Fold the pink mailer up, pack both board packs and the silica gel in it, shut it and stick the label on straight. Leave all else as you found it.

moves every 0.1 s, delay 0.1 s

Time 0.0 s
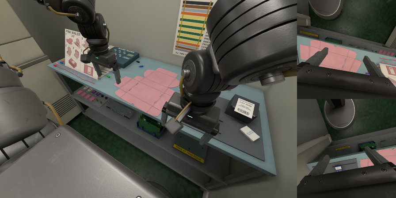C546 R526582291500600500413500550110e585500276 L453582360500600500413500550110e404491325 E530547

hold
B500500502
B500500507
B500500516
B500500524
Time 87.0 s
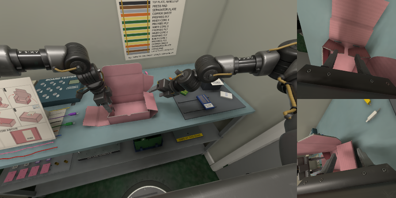C547 R509612364441570540579559515065e609542329 L449619346514599504480499598054e394532307 E490547

R486524498e487515508
R477508496e478505512
R471498496501500498500e469493514
R470496496501500495495
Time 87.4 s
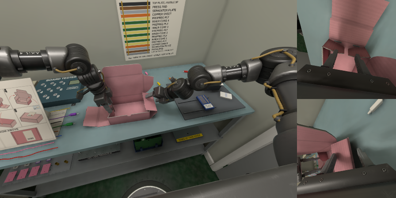C547 R503620363441570539579559515065e604549332 L449620346514599504480499598053e394532307 E490547

R474496496501500490500
R480498497502500486491
R488499499504501484500 L498509500
R494501500506501484500
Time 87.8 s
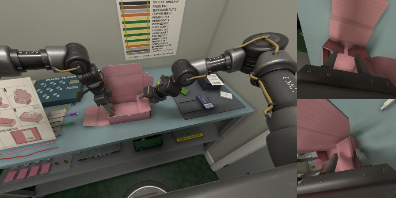C547 R494618361451577541587547517056e588541338 L449620346514599504480499598053e394532307 E490547

R498502501507501484500
R499502501507501484494
R499503501506501483500
R500503502506501482500e448480495
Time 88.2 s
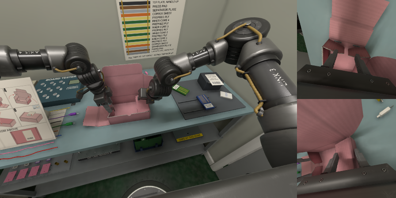C547 R493618361469581549595525519050e570533339 L449620346514599504480499598053e394532307 E490547

R501504502506501482500
R502505502506501483503
R504509502506501484500
R505513502506500485497
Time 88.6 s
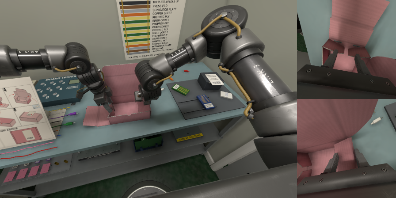C547 R494619361488582556598501519050e551527337 L449619346514599504480499598054e394532307 E490547

R506515502506500485500
R505515502504500486490e463505491
R505515502502500490500e473504493
R504512503
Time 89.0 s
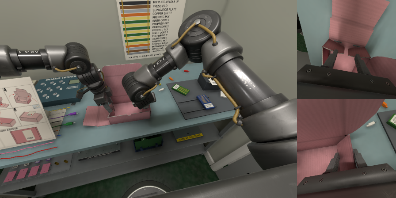C547 R496625361503578562597482518044e536529334 L449619346514599504480499598054e394532307 E490547

R504509502
R503506502499500500485
R504503502
R504502502500500500482
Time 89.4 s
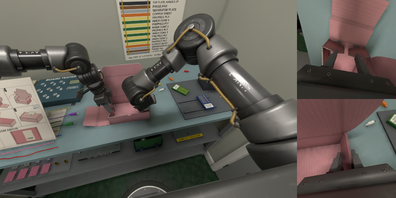C547 R497628362504578562596480519029e533531334 L449620346514599503480499598054e394532307 E490547

R503502502
hold
hold
R500502501500501498500
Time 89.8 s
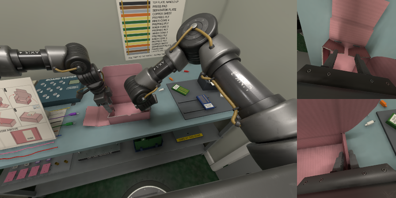C547 R498628362503578562596481519017e535531335 L449620346514599503480499598054e394532307 E490547

R500502501500501498493
R500502501500501498504
hold
hold
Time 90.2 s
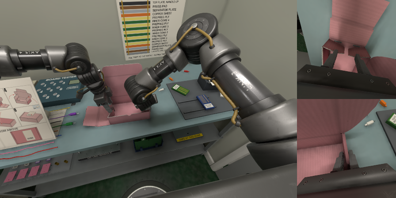C547 R498628362503578562596481519016e535530335 L449620346514599503480499598054e394532307 E490547

hold
hold
hold
R499501501500501499510
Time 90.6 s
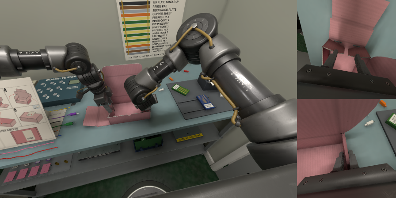C547 R498628362504578562596480519016e535531335 L449620346514599503480499598054e394532307 E490547

R499500502500501499504
R499499505
R498499509
R498500511
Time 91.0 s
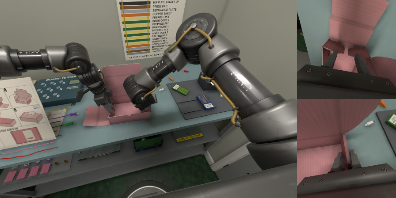C547 R498627363505578562596480518021e535530334 L449620346514599503480500598054e394532307 E490547

R498501510500500499492
R499502507
hold
hold
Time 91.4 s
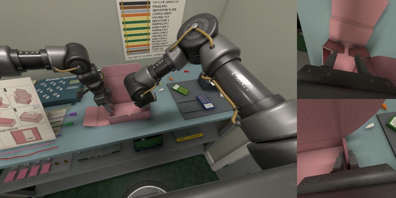C547 R497627365504578562596480519017e536531335 L449620347514599504480499598054e394532307 E490547

R500504503500500499494
R500506503
R500510504501501499500
R500514505
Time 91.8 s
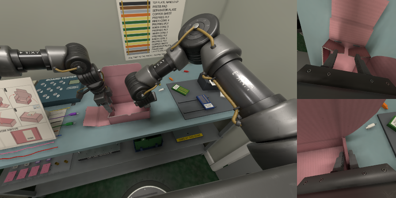C547 R497627366503579562596480519016e536531335 L449620347514599504480499598054e394532307 E490547

R501517506
R501518506
R501519507
hold
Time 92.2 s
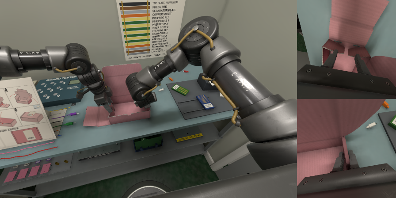C547 R497629367503579561596481519017e537532337 L449620347514599504479499598054e394533308 E490547

hold
hold
R500517507502501498507
R500517507503501498500
R500517507505501499500
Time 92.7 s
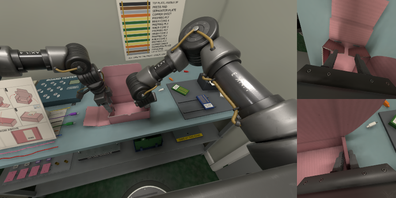C547 R497629367503579561596481519017e537533337 L449620348514599504479499598054e394533308 E490547

R500517507506500499500
R499516508508501500500
R499517508510500501500
R499517508511501502500
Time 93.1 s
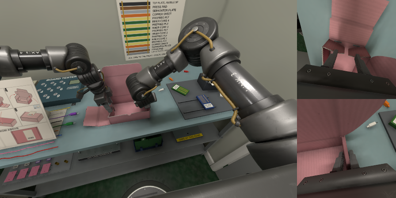C547 R497629367503579561596481519018e537533337 L449620347514599504479499598054e394533308 E490547

R499517507511501501500
R499518507512501501500
hold
hold
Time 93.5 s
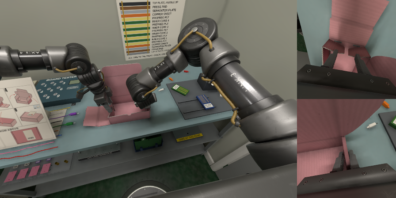C547 R497629367502578563596482519018e537533337 L449620347514599504479499598054e394533308 E490547

R499518507511501501500
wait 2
R500518507511501500510
R500518507511501500506
hold
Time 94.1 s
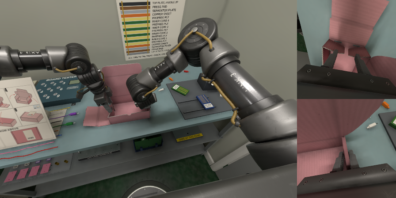C547 R497629367502577564596482519018e537533337 L449620347514599504479499598054e394533308 E490547

R500518507
hold
hold
hold
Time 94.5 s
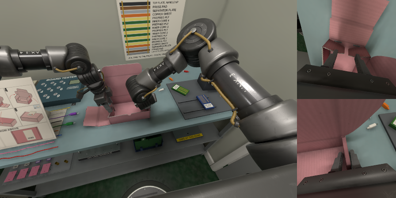C547 R497629367502576564596481520024e536534336 L449620347514599504480499598054e394533308 E490547

R500518506
R500519506
hold
hold
R500519506
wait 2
R500516506508501501500
R499512505506501501500 L498509500
R499509504505501501500 L495508500
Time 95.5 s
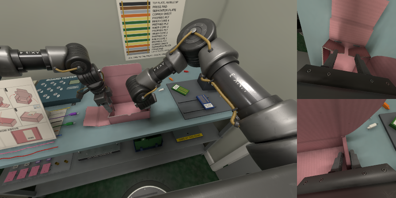C547 R497630367502577564596481520024e536533336 L449620347514599504480499598054e394533308 E490547

R499506504505501501500 L491505499
R499505504 L488502498
R499505504506500500500 L487497498500502501477
L484488498502510504500
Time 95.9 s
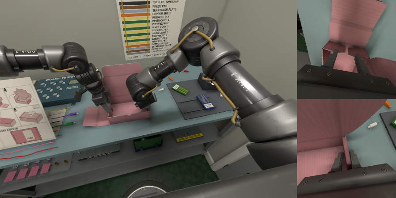C547 R497629366502578562596481520024e537533336 L447619346514599503480500598054e392532306 E490547

L480479498505519507500
R500507504504501501500 L474484496508528509500
R500507503 L471495495509532510500e488484487
L468502496509533511500e486487486
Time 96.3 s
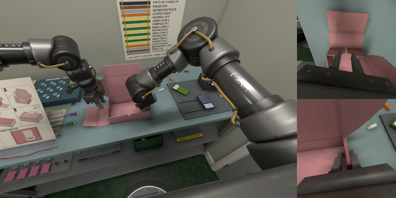C547 R497629366501577564596481521024e536533336 L439613344508599507503493600030e389526302 E490547

L469502497509534511500
L470502496509534511500
L470502496510534511500
L469503496510534511500
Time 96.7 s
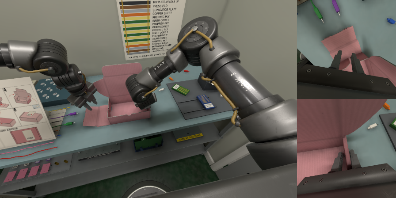C547 R497629366502577564596481521024e537533335 L427613342499598519548484586030e383521296 E490547

L470502496510534511500
L471502496509533511500e472503475
L472504496509533511470e470506472
L477515497508528509500e473514477
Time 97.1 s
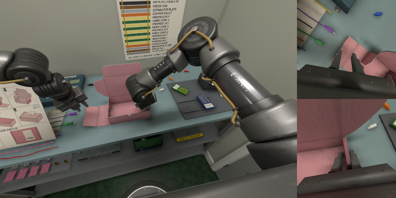C547 R497629366502577564596481521024e537533335 L415613340496594533584485552030e372522287 E490547

L482524498506521507500
L489523499504513504500
L494515500502507503500
L498507501501504501500
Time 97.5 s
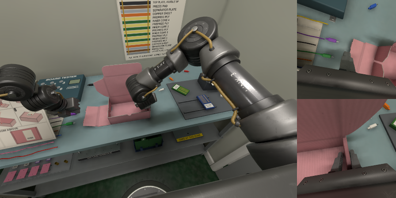C547 R497629366502577564596481521024e537533336 L408620338499591542597491523000e363528280 E490547

hold
hold
hold
hold
hold
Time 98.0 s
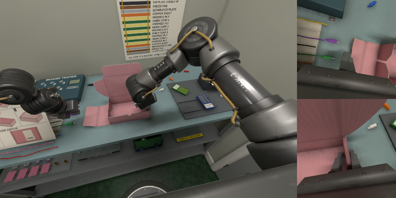C547 R497629366502577564596481521024e537533336 L407621338499590543598491520000e362530280 E490547

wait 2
L503521502500500499500
L505538503500500498500e497534507
L509534503500500496500e495535504
L512512504501500494500
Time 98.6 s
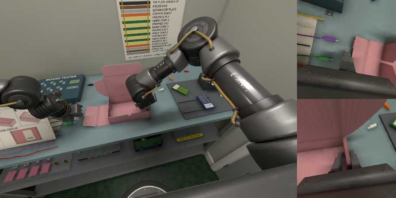C547 R497629366502577563596481521024e537532335 L409631339502590543597489520000e361539281 E490547

L512495503501500494500
L510489502501500496500
L511485503500500499500
L513481504499500503500
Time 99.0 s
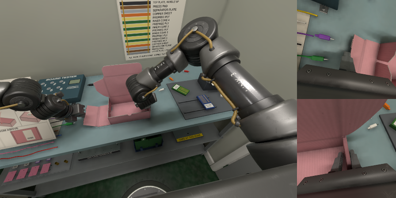C547 R497629366502577564596481521024e537533336 L413629340506589545597483520000e361540281 E490547

L515477504499500505500
L515475504499500506500
L516475504498500507500
L518475505498500507500e533468521
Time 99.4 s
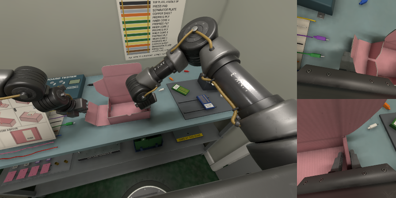C547 R497629366502577564596481521024e537533336 L418619340500590544597490520000e366532286 E490547

L519477506498500507500
L517479505499500506500
L511486504499500504500
L506492503
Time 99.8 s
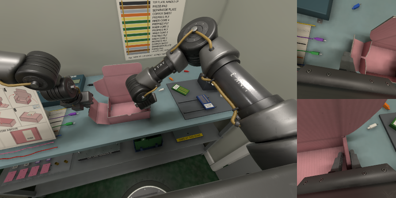C547 R497629366502577564596481521024e536533335 L425611342493590542598499520000e378521293 E490547

L502497502
hold
hold
hold
R499507503503501504506 L512497505503500501500
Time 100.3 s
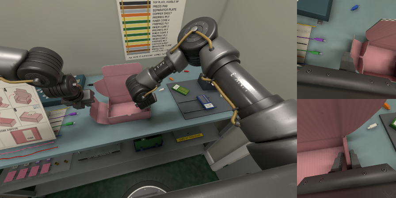C547 R497629366502577564596481521024e537533336 L426609342492591542598500520000e381519294 E490547

R497507503502501507500 L523493508505500501520
R496507503502501509500e507505503 L530493511505500501500
R496507503502501510500e508505503 L527496512504500501540
R496507502502501510500 L520500512503500501538
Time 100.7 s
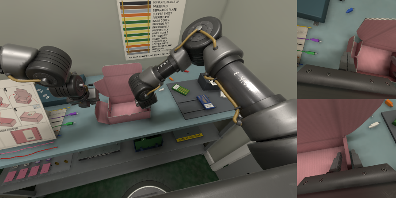C547 R496629366497578563597487520030e540533337 L433607344491588546598500520007e388517298 E490547

R495507502502500508500 L515502512502500501538
R496507502502500506500 L512504513502500500500
L511507512502500500500
L510511511503500500500
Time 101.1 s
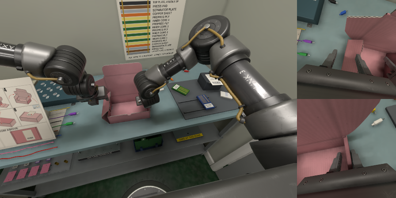C547 R495629366489579561598497520030e545532338 L440606348490586549598500520060e395517302 E490547

R499507503 L511514510503500501500
L511516508503500501500
L510517506502500501500
L508518504502500501500
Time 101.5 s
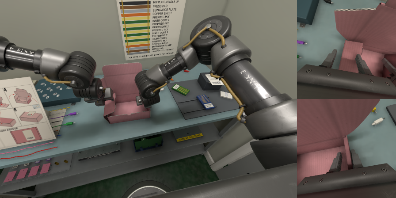C547 R495629366489579561598498520030e546532338 L444611351489584552598500520060e401521306 E490547

L505518503502500501496
L503517502502500500500e509509506
L502517502502500501497e510508506
L502517503502500506500e523509510
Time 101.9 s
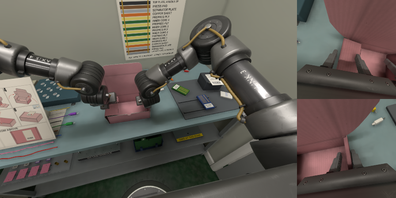C547 R495629366489579561598498520030e546532338 L447618352489582556598500520053e406526310 E490547

L501516505502500512494
L499516505500500515500
L495517506498500515495e538508510
L492516506497500510500e525506506
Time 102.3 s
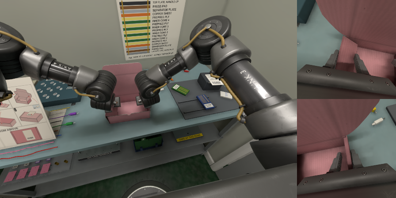C547 R495629366489579561598498520030e546532338 L448622353479579557597511520048e416528314 E490547

L493512505
L495508504
L495506503500500501486
L494504502
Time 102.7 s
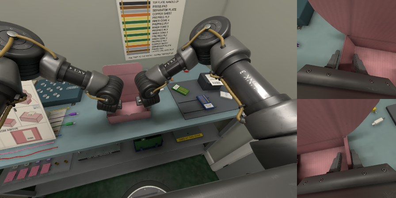C547 R495629366489579561598498520030e546533338 L446627354472578556596520520043e422531315 E490547

L493504502500500500490
L493504502499499501490
L495504502499499501490
L495504502500499501490
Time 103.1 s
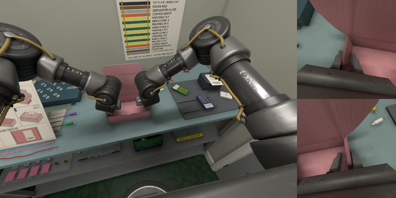C547 R495629366489579561598498520030e545533338 L445627354473578556596520519027e420531315 E490547

L497504502500499501490
L497504502500499502490
hold
hold
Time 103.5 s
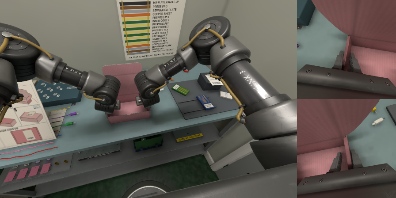C547 R495629366489579561598498520030e546533338 L444628354474579556596519519021e419531315 E490547

hold
L499503503500499502490
hold
L499503503500498502500
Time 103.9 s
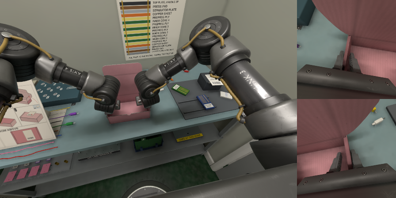C547 R495629366489579561598498520030e546533338 L444628354474579556596519518018e419531315 E490547

hold
hold
L499503503500499502504
hold
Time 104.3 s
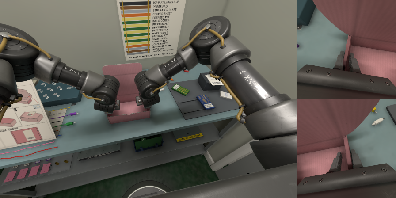C547 R495629366489579561598498520030e546533338 L444628354474579556596519518017e419531315 E490547

hold
hold
hold
hold
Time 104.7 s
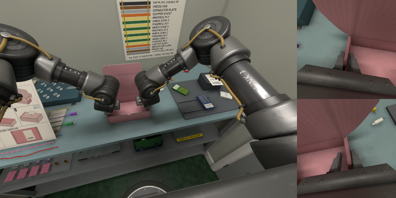C547 R495629366489579561598498520030e546533338 L444628354474579556596519518017e419531315 E490547

hold
hold
hold
hold
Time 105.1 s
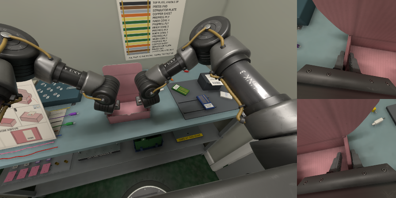C547 R495629366489579561598498520030e546533338 L444628354474579556596519518017e419531315 E490547

L500504503500498502506
L500505503
L499506503
L499507503
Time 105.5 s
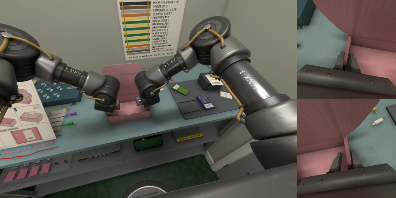C547 R495629366489578561598498520030e546533338 L444628354473579555596520519017e419531315 E490547

L499508503
L499509504
L499509504500499501506
L498510504
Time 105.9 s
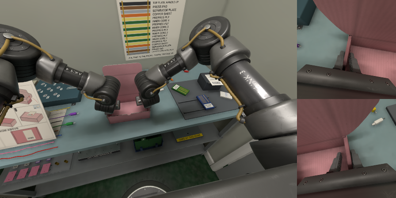C547 R495629366489578561598498520030e546533338 L443628355473578556596520519018e419532316 E490547

hold
L498510504
hold
hold
L498512504501500502507
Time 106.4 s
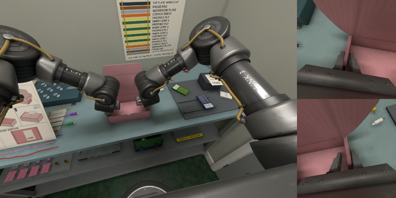C547 R495629366489578561598498520030e546533338 L443629355473579556596519519018e418532316 E490547

L497513505503500502500
L497515506504499503500
L497516507505499503500
L496517508506500502507
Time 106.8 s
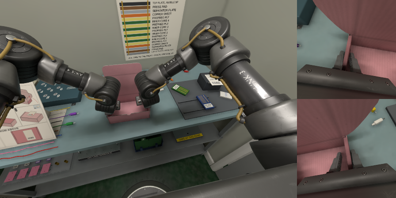C547 R495629367489578561598498520030e545533339 L443629355472578556596521520020e419533316 E490547

L496518508507500502500
L496519508
L496519509507500502500
L496519509507500502507
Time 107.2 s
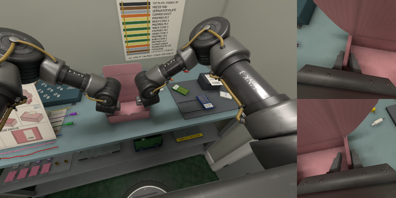C547 R495629367489578561598498520030e545533339 L443630355472578556596520520020e419534317 E490547

L496518509507500502510
L496519509507500502505
hold
L495519510509499503500
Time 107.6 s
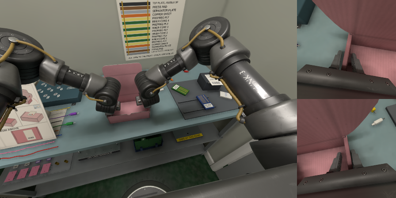C547 R495629367489578561598498520030e545533339 L443630355472579555596521519028e419534317 E490547

L495519510
hold
L495520510
hold
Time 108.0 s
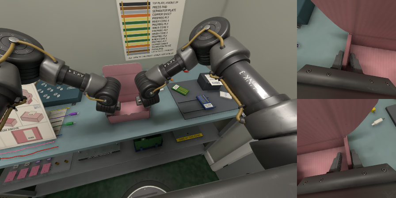C547 R495629367489578561598498520030e545533339 L443630355472579555596521518025e419534317 E490547

L495518510510499502503
L496514509508499502500
L496508507507499501500
R499504502502500500500 L497502506506499501500
R499501502501500500500 L498498505505499501500
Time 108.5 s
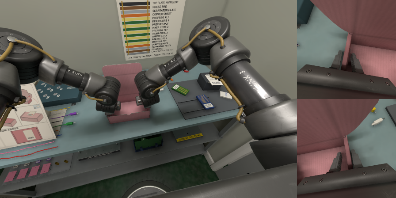C547 R495629366489578561598498520030e545533339 L443630355473580554596521518028e419533316 E490547

R499498502 L499495504504499501500
R500496501501500501500 L500495502502499501500
R500496500 L500496501
hold
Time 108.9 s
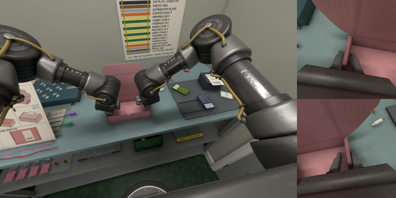C547 R495628365489579560598498520030e546531337 L443628354472579555596521519028e420532314 E490547

hold
R500501500 L500500500
hold
hold
